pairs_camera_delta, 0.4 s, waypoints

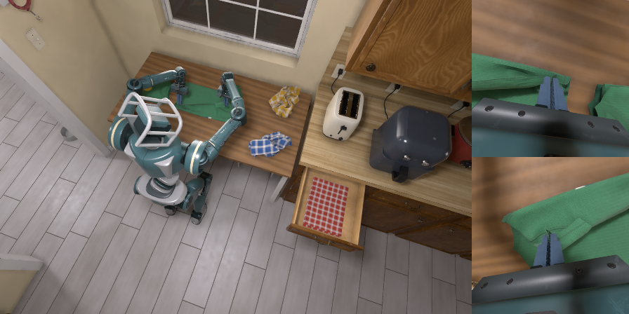R -66 -355 1687, -9 59 80, -95 -30 12, 3. L -386 -376 1739, -16 78 60, -95 -29 12, 4. Base. Camera 2278, 2 -42 -91

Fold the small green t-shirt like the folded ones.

R: position x=+9 y=-6 z=+49 rotation rx=-0.9 ry=-0.3 rz=+0.1 grip=-2 | L: position x=+3 y=-4 z=+22 rotation rx=-4.5 ry=-1.5 rz=+0.6 grip=-2 | base forward=+0 left=+0 turn_left=+0.0
